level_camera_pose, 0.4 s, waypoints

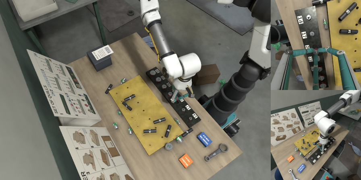R 183 880 449, 0 100 1, -99 -1 16, 15, tips 0 -14 198, 12 7 199, -11 6 199. Base. Camera 946, -3 87 50, 100 4 0
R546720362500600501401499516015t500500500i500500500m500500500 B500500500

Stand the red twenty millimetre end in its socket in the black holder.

R547723361500600501402500517001t500509497i487493495m514493495
